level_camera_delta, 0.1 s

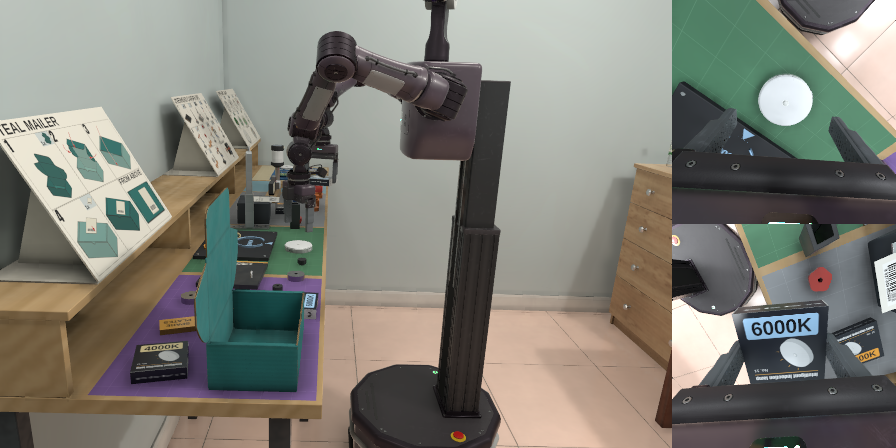R -42 350 1796, 1 100 -1, -97 1 24, 88. L -97 423 1473, 0 100 0, 59 0 -81, 107. Base. Camera 504, 1 28 96, 100 -3 0

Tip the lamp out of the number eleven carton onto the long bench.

R500500508500500500495 L501499501500500500500 B500500500
